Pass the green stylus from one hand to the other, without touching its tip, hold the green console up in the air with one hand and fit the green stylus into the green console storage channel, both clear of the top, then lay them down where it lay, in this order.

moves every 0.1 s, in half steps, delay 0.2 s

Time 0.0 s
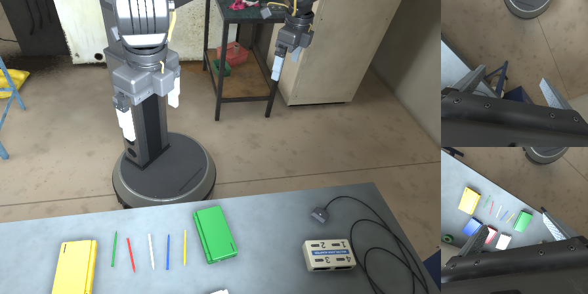C548 R476607362500600500557500582110e421510378 L556623438500600500557500582110e558524496

hold
R500504500 L500504500
R500512500e500514500 L500514500e500514500
R500526500e500528500 L500526500e500528500
R500540500e500540500 L500540502e500540500
R502552500e502546498 L500550500e502548498
R500554502e503550496 L500554500e502550498
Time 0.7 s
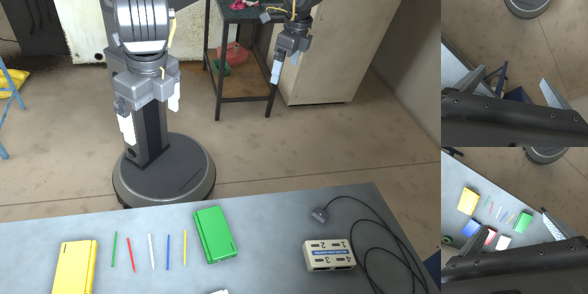C548 R476612362500600500557500582110e421515378 L556628438500600500557500582110e558529496

R500548502e500546498 L500548500e500546498
R500542500e500544500 L500544502e500542500
R500542500e500544500 L500542502e500544500
R500542500e500544500 L500542500e500544500
R500542500e500542500 L500542500e500542500
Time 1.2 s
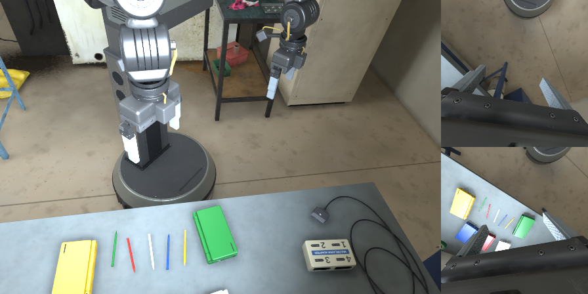C548 R476625362500600500557500582110e422527378 L556641438500600500557500582110e558542496

R500540500e500540500 L500542500e500542500
R500540502e500540500 L500540500e500540500
R500536502e500540502 L500536500e500538502
R500540500e500542500 L500540502e500540502
R500542500e500542500 L500542502e500542500
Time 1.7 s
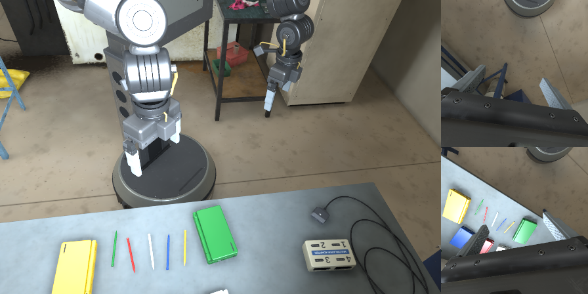C548 R476636362500600500557500582110e422538378 L556652438500600500557500582110e558552496

R500538500e500540502 L500538500e500540502
R500526500e497534506 L500526500e497532504
L500512500
hold
hold
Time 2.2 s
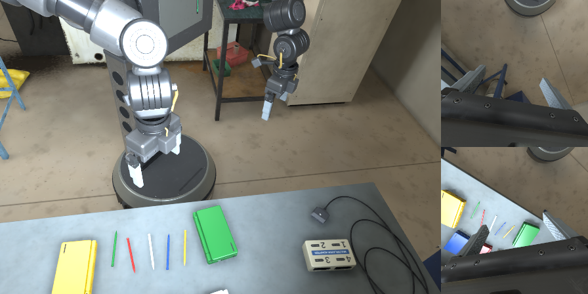C548 R476643362500600500557500582110e421547379 L556660438500600500557500582110e558561496

hold
hold
hold
R488510486500512500480 L497500495492490501493
R474522468500524500460 L493498489483480504475
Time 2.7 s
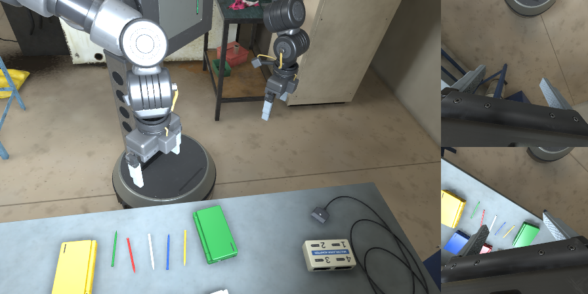C548 R476643362500600500557500582110e421547378 L556660438500600500557500582110e558561496

R457534446500538500460 L491496479475468507500
R447542432500546500460 L488494472470460512463
R442546425500550500460 L484492470468456516500
R442548425498550500460 L484492470465454517474
R445554430498550500460 L486492472467456520500
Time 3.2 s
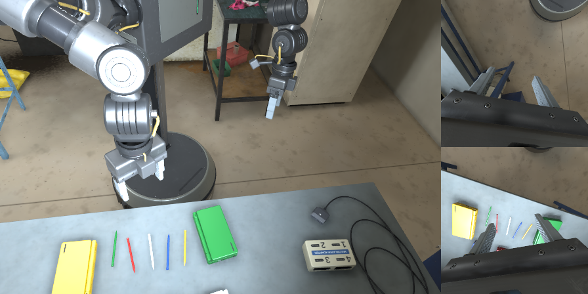C548 R465652348500600501581499559070e415555374 L553658433496597478531522593067e568564504

R449564434498550500467 L488492472466458524478
R457576444500550500500 L486490470466458526500
R466584455500546502500 L486492472468460528489
R480576473498532502500 L489492478474468525500
R491558489498516500500 L492494485481478520500
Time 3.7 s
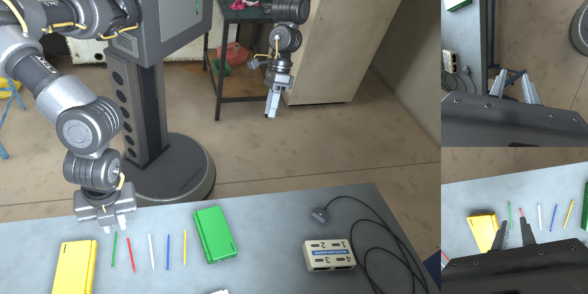C548 R453669332500600501598500519023e412569368 L549656425491585448488551585024e580573513

R500532500 L495494491488488511500
R500512502 L498498498
hold
R500500500500500500500
hold
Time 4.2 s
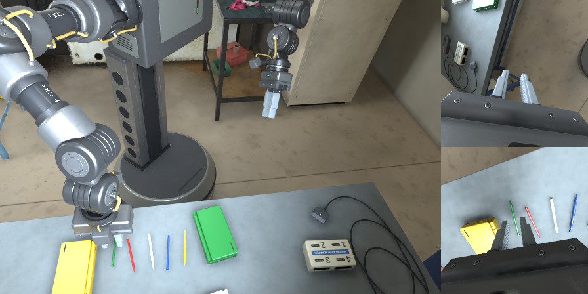C548 R452677331500600500599500512023e412574366 L548655423490579440474556579024e583577516

R500506500
R500518502500502500500
R500524502
R502524500
R502518498
R500510500
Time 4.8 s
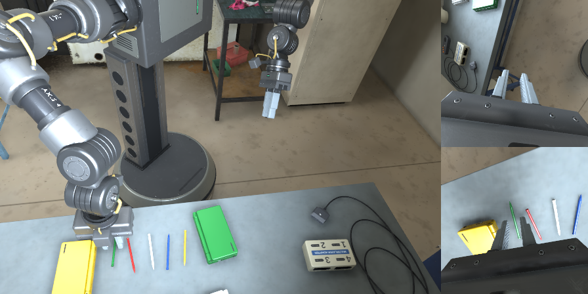C548 R452681331500600500599500511023e413576365 L548655423490579440474556579024e583577516

R500506502
hold
hold
R500504502500500500477
hold
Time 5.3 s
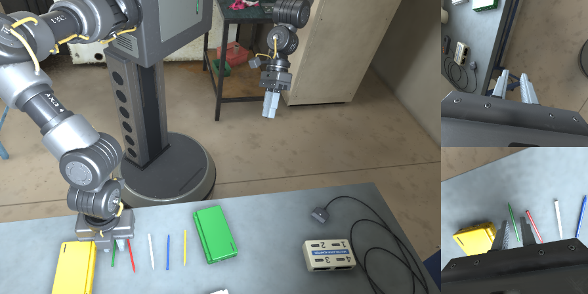C548 R452683331500600500599500511023e414577365 L548655423490579440474556579024e583577516

hold
hold
hold
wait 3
R498494500 L497500495497496504500
R500480500500498500500 L495498489493492509500
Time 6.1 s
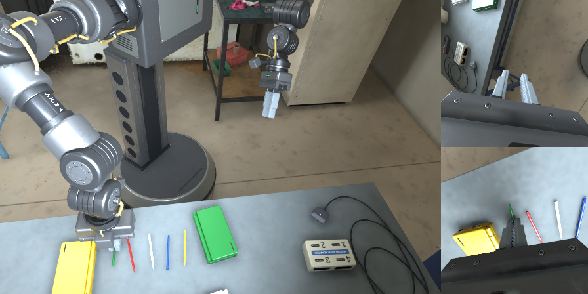C548 R453683331500600500599500511004e414577365 L548655423490579440474556579024e583577516

R504456501500492498500 L491494479486484516500
R511434506499482496500 L488490472481478524500
R524418513497460492500 L483488465478476529500
R540416520494440487500 L483488461475474531500
R559430528490422482500 L483488459475476533500
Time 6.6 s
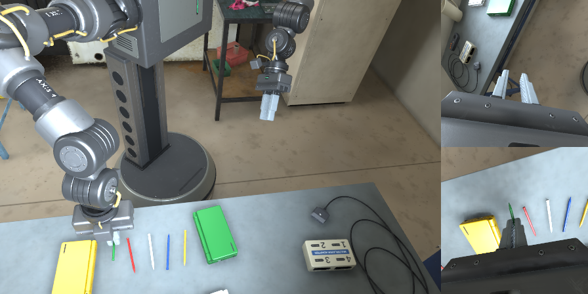C548 R455670332504600499597497526004e410570368 L546654417487569429454559566024e586585517

R576444535487412480500 L483490459475476537500e510566501
R585462540483408479500 L483488461475478537500e507566505
R591474543478408481500 L483488461475480537500e506572501
R591482545474410480500 L485488462474482539500
R593482545471410480500 L485488460474484541500
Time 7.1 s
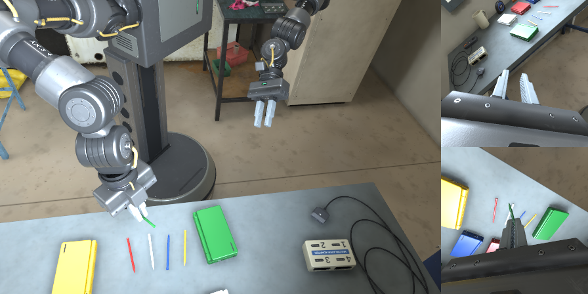C548 R474657341522597495551493586004e408563371 L541651407485548414425552542024e588601517

R593482545468412481500 L485488462476486541500
R595482546464412483500 L485488462476488541500
R593482545460416482500 L487488462474490541500
R593482545456416482500 L487490460474492541500
R593482545452418483500 L487490460476494541500
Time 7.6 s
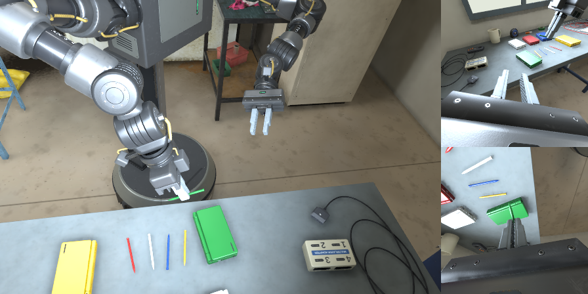C548 R497653352542591492476519595004e415560371 L538648396483523404407527523024e585623516

R593482545448418485500 L489490462478496539500
R593482545446422484500 L493492465483498532500
R591482545446428484500 L492496469487498520500
R583482542451440487500 L495498477492500511500
R572484536461456491500 L496500485497500504500
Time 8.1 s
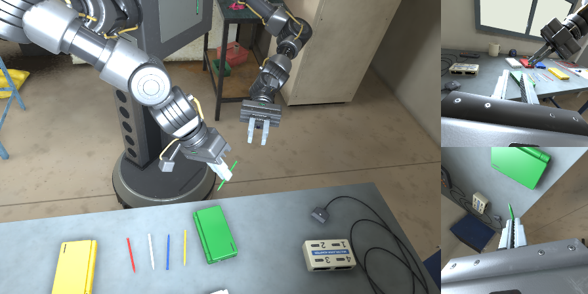C548 R521648364560579489430558541004e428557371 L535646387483502402402501517024e576638511

R553488528477474495500
R534494519488488496500
R515498508
hold
L498500500
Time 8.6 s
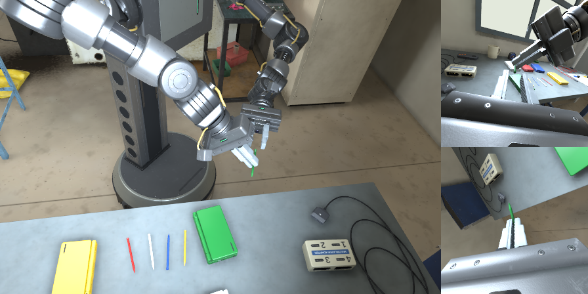C548 R533646370566574488427567512004e438556373 L535646385483500401401500517024e575639510

hold
hold
L499500492
L497500481
L496500471
L496500469
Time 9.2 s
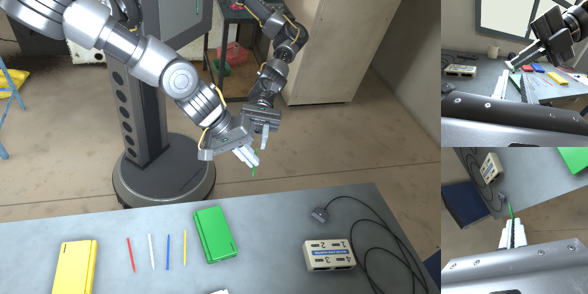C548 R533646370566574488427567513004e438556373 L535646384483500402402500517024e574639508

L496500471
L497500477
L498500486
hold
hold
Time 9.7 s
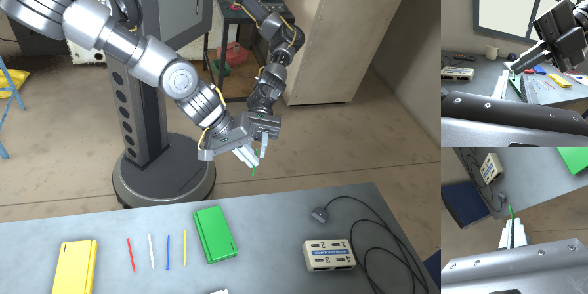C548 R533646370566574488427567513004e438556373 L534646377483500402402500517024e570638503

L500498502500500500476
hold
hold
hold
R500498500
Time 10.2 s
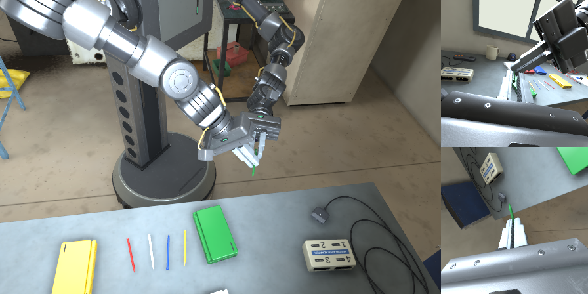C548 R533646370566574488427567513004e438556373 L534646376483500401401500517005e570638503

hold
hold
hold
R502500500500500500517
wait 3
R494494501500500500510 L503500510
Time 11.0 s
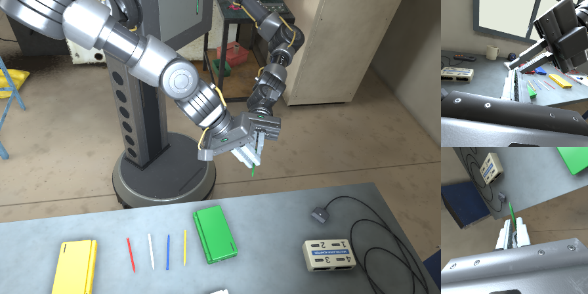C548 R533646370566574488427567513021e438556373 L533646376483500402402500517004e570638503

R488488502 L505500525
R486478500500500500519 L508500542
R489470494 L509498554e531500541
R483478477497498506524e477492503 L509500554e530498543
R472496452494494513500 L509500550
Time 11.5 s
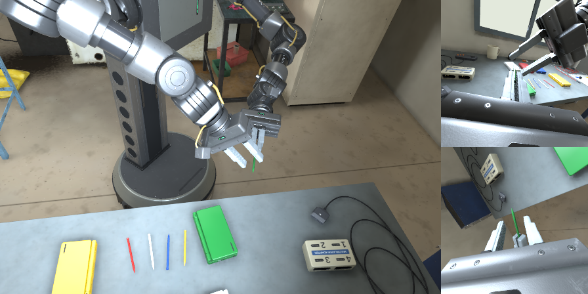C548 R531643370566574488427567513050e434554374 L535646382483500401401500517004e574639509

R459520432488488525524 L505500535
R454534425483482536500e518498502
R455542429482478544514e535508497 L502500502
R457548435483476546500e547516494
R458558442485476546500e561518496 L500500500
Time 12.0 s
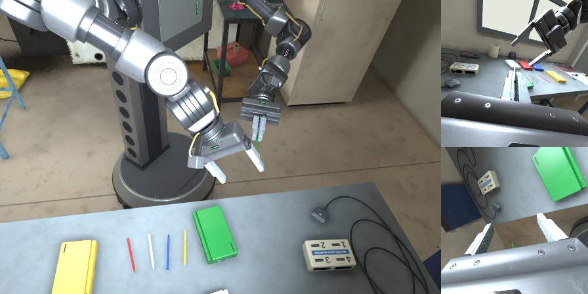C548 R522646356551585487414552499095e434554373 L536646391483500401401500517004e578639515

R463566448487476547500e570530494
R467574459490474545500e578542493
R474580470492474543500e585548496
R484572484493480533500e573546498
R493556493497488520500e545542494
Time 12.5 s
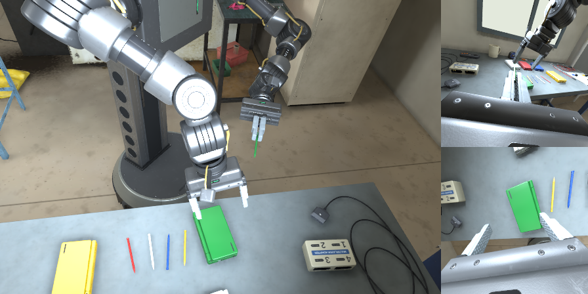C548 R512662343517597485404513474097e452563372 L536646391483500401401500517004e578639515

R496534499499496508500e519528495
R496514499
hold
hold
hold
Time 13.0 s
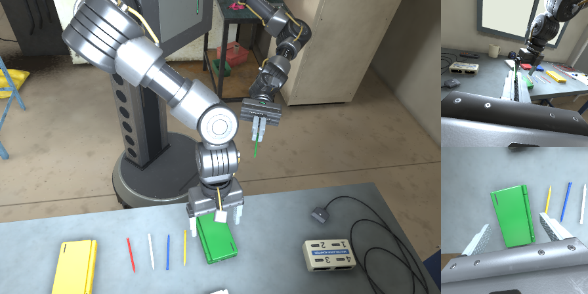C548 R511673341506599484406500467097e458569371 L536646391483500402402500517004e578639515

hold
hold
R500512500
R500526498
R500536498
R500536498498500500491
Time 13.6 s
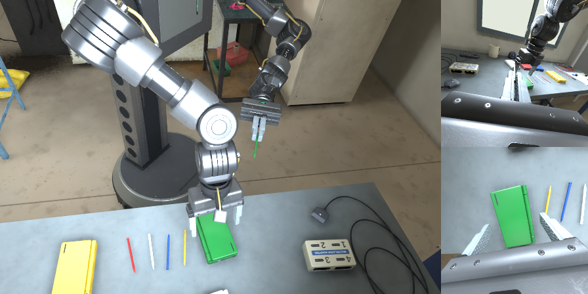C548 R511674341506599484406500467097e459570371 L536646391483500402402500517004e578639515

R500528500
R500518502
R500508502500500500500
hold
R500500500
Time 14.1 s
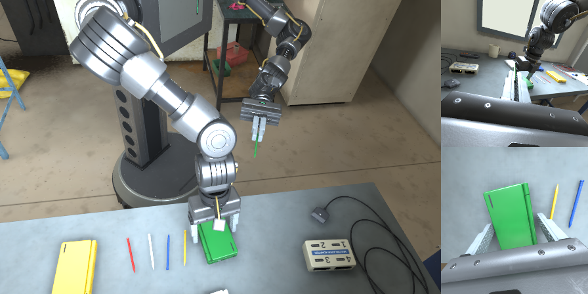C548 R511681341506598483406500467088e460574370 L536646391483500402402500517004e578639515

R500500500500500500460
R500498500500500500460
R500498500500500500460
R500498500500500500490
R500498500500500500490
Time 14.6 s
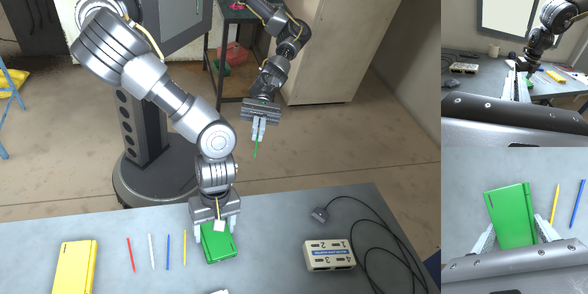C548 R511681341506598484406500467075e460574370 L536646391483500402402500517004e578639515

R500500500500500500490
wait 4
R500496502
R500490502
R500480500500496500500
R500472500500488500500
R502466502500472498500
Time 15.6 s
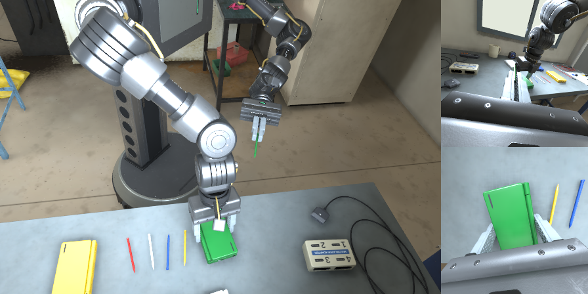C548 R511680341506598484406500466075e460573370 L536646391483500402402500517004e578639515

R504460503499454496500
R506456501497436492500
R508456501495424489500
R510458501491420489500
R512458502488420488500
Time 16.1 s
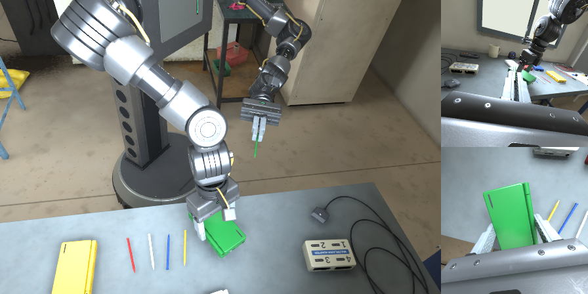C548 R512670341517598487430503429075e452566370 L536646391483500402402500517004e578639515

R516458502486420488500e462480501
R516460502484422488500e466486499
R518460502480422487500e469486502
R520460503478424485500
R522460501474422484500
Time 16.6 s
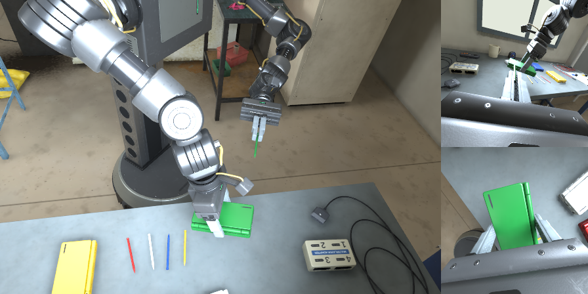C548 R516660341535593493493495400075e443561371 L536646391483500402402500517004e578639515

R524462501472424482500
R526462502468426481500
R526464502466428481500
R528464502464430481500
R530464502463430479500 L500500498
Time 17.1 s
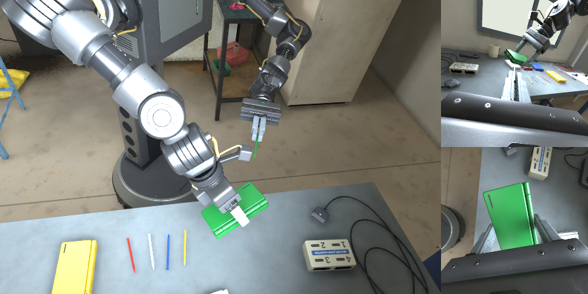C548 R522651341552586499553467422075e439558372 L536646391483500402402500517004e578639515

R530466500461434478500 L495498481
R532468500461438478500 L489496460
R528474500466450481500 L489498446
R524478499474464484500 L490500444
R518484501485480492500 L492498458
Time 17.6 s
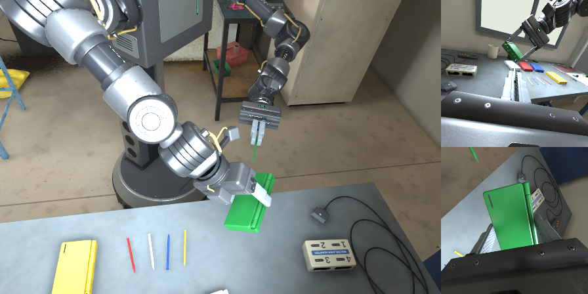C548 R530643341565576505574438476075e438558371 L535645384483500402402500517004e574638509

R512488502492492497500 L495498475
hold
L500500498
hold
hold
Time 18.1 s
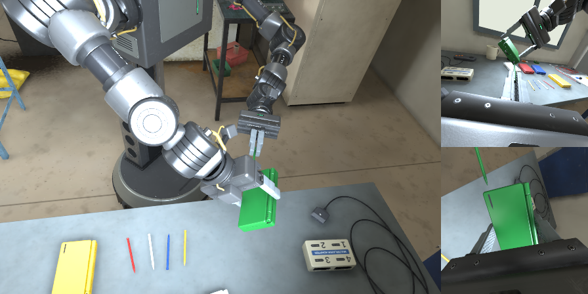C548 R533641341568574505574433487075e440558372 L534645378483500402402500517004e570638504

hold
L500498498
L501496492
L500496488498500500500
L498498484
L497500481
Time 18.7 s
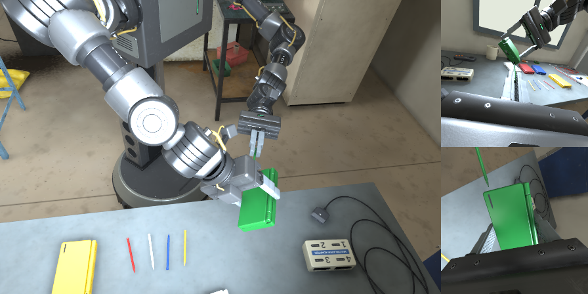C548 R533641341567574505574433487075e440558372 L534645376483500402402500517004e570638503

L495498477
L496498473
L494498469
L495500467
L495500467
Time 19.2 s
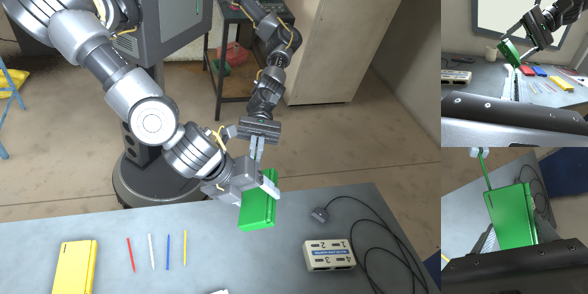C548 R533641341567574505574433487075e440558372 L533645370483500402402500517004e565637497

L494500469
L494498471
L495498475
L495498477
L498498488500498500500
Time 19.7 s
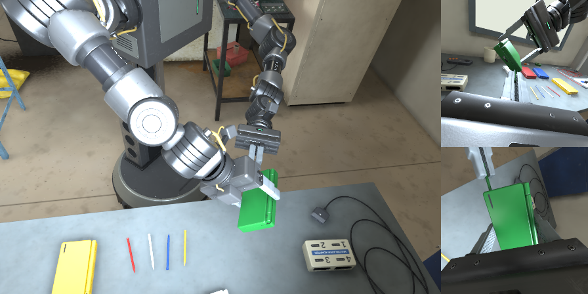C548 R533641341568574505573433487075e439558372 L531645362482500402402500518004e558636491

L499498496
hold
hold
L500498500500500500510
hold
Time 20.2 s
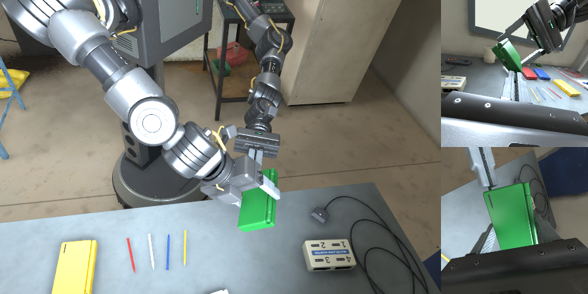C548 R533641341568574505574433487075e440558372 L531645360483500401401500517004e556635490

hold
hold
L501500508
L503500523
L506500531
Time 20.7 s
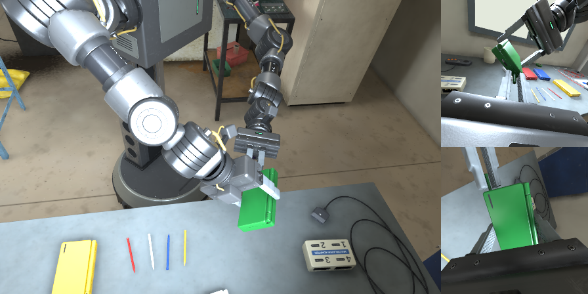C548 R533641341567574506574433487075e440558372 L531645360483500401401500517014e557635490

L505500533
L503500525
L502500512
hold
hold
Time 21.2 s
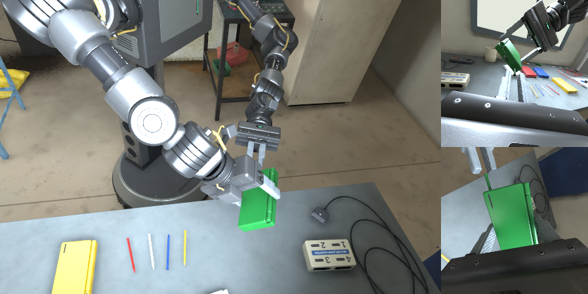C548 R533641341567574505574433487075e440558372 L532645367483500401401500517014e562637495

L500498502500500500486
L500498502
hold
hold
hold
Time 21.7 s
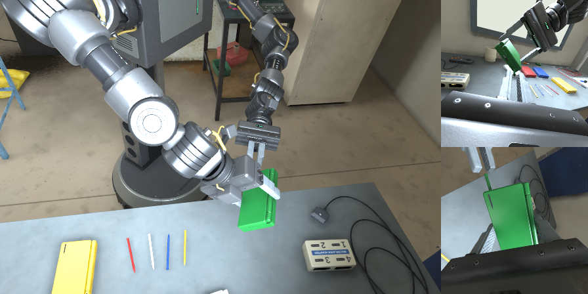C548 R533641341568574505574433487075e440558372 L532645367483500401401500517000e562636495

hold
L498500498
L497500492
L496498485
L497498481
L497498479
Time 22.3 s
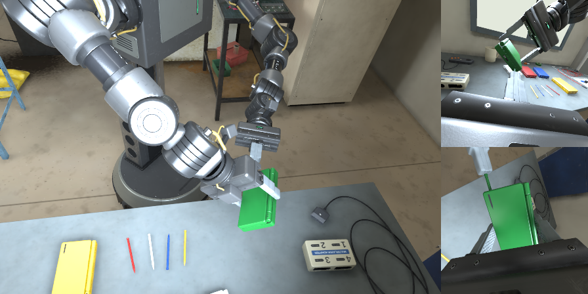C548 R533641341567574505574433487075e440558372 L532645365483500401401500517000e561636494

L495498477
L495498477
L495498481
L496498483
L496498485
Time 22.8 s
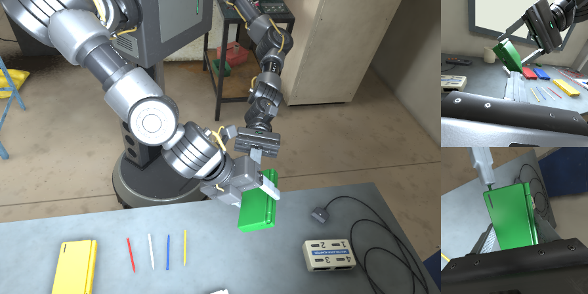C548 R533641341567574505574433487075e440558372 L531645360483500401401500517000e556635489

L498498488
hold
hold
R501498508502498498500
hold
hold
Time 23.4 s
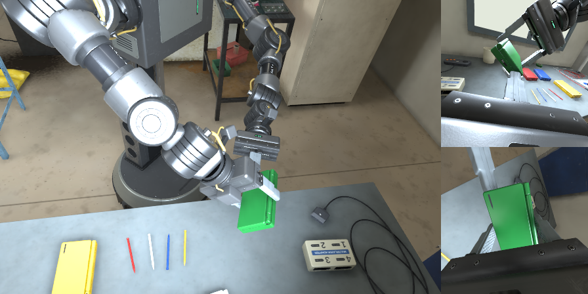C548 R533641340567574505574433487075e439558372 L530645358483500401401500517000e554635488

R499502508504502501500 L504498527
R495506507508506503500 L512498562500500500519
R485512504515518508500 L517500593
R479516503524534513500 L519500610498500500540
R471522502532550517500 L520500616498500500540
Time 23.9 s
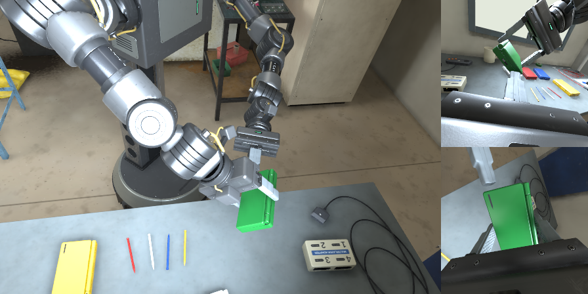C548 R532642341567574506574435483075e439558371 L532645365483500401401500517000e564637496

R468528500540562520500 L518498614500502500540e570504593
R466532499541570522500 L516498601500502500540e559500585
R470532500541572522500 L513498583500502500538e543500569
R472532500537574521500 L507502549e523502540
R472532500533576521500 L503498519
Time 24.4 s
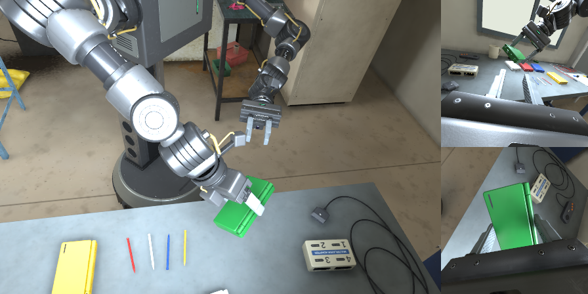C548 R524649341555584500560460430075e439558371 L536645393483500401401500517050e580639518

R472532500532578519500
R474534498530580516500
R476536499526580516500
R478536501522580515500
R482536501518580515500e527520496
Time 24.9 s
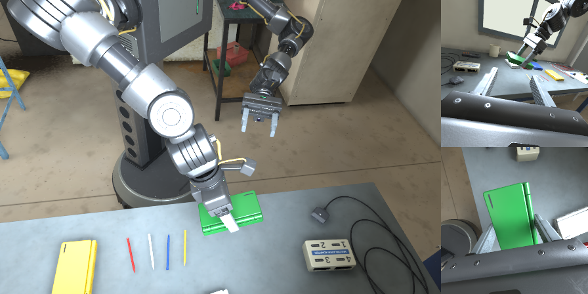C548 R517658341538592494502492400075e444560371 L537645397483500402402500517066e581639520

R482536499516584512500
R482538498514584512500
R486538500511584512500
R488538500509582509500
R492536501505574509500
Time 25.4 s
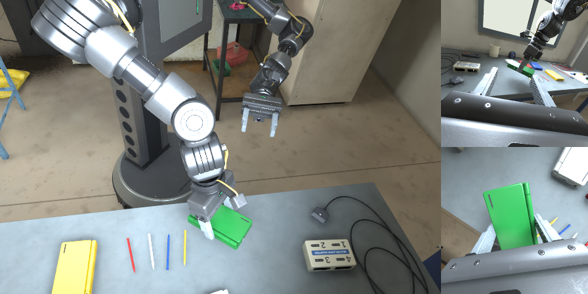C548 R513668340519597488435503424075e452566370 L537645397483500402402500517066e581639520

R492534501501556506500
R496528499499536504500
R498520500500518502500
R500514502
R500512502
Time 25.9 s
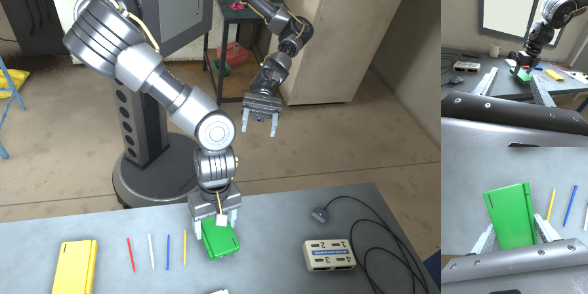C548 R511677340506599484406500466075e460572370 L537645397483500402402500517066e581639520

R500516502
R500514500
R500510500
R500504500
hold
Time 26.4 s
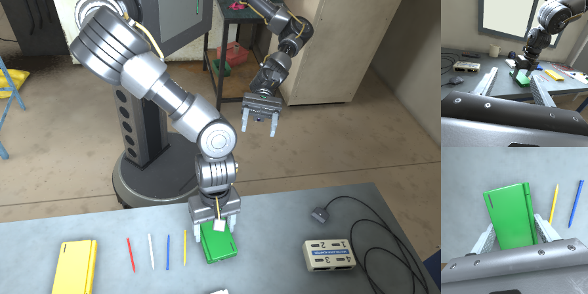C548 R511681340506599484406500467075e461574370 L537645397483500402402500517066e581639520

hold
hold
R500498500
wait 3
R500500500500500500513
hold
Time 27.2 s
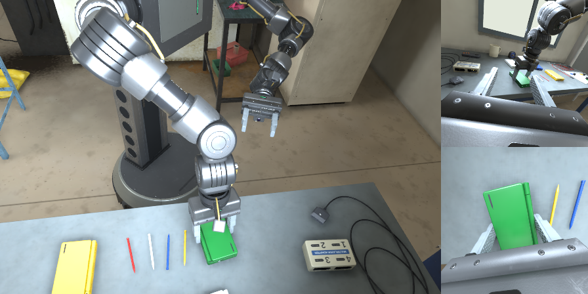C548 R511681340506598484406500467075e461574370 L537645397483500402402500517066e581639520

hold
hold
R500490502500500500505
R497464504
R495436509500500500504
